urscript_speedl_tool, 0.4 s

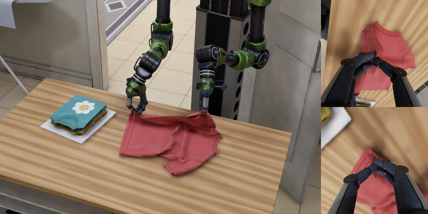R -94 1226 1686, 0 100 0, 86 0 51, 0, tips 0 -1 145, 12 8 146, -12 10 147. L 191 1160 1596, -4 99 -11, -2 -12 -99, 0, tips 0 4 145, 12 -8 146, -12 -7 146. Base. Camera 1293, 1 58 81, 100 -1 0

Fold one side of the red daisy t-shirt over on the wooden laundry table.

speedl(in_tool([-0.011, -0.015, 0.022, -0.01, 0.01, -0.02]), a=5) # right
rq_move(255) # right
set_thumb([0.000, 0.000, 0.000]) # right
set_index([0.000, 0.000, 0.000]) # right
set_middle([0.000, 0.000, 0.000]) # right
speedl(in_tool([-0.017, 0.058, 0.088, 0.13, 0.03, -0.03]), a=5) # left
rq_move(255) # left
set_thumb([0.000, 0.000, 0.000]) # left
set_index([0.000, 0.000, 0.000]) # left
set_middle([0.000, 0.000, 0.000]) # left
set_base([0.000, 0.000, 0.000])
